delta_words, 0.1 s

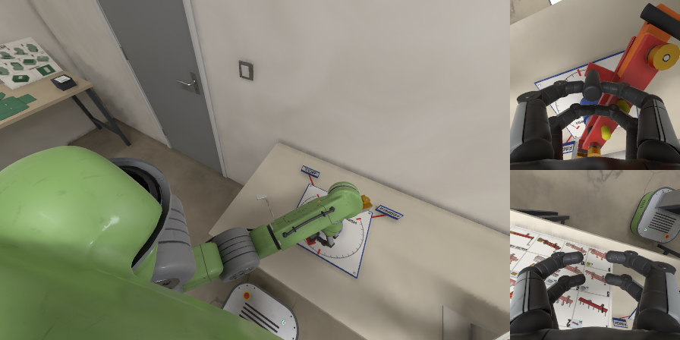R 651 612 -246, 0 100 0, -97 0 23, 28, tips 18 -22 130, 18 22 130, -18 22 130, -18 -22 130. L 229 684 238, -1 100 1, -62 -1 79, 17, tips 18 12 131, 18 -20 130, -18 -5 129, -18 5 129. Base. Camera 854, 0 79 61, 100 0 0

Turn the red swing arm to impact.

R right 1 down 1 open 1t500500500i500501500m500500500r500500500 L right 22 up 2 near 19 ccw 10 close 15t500483487i501522488m500520485r500480485 B500500500
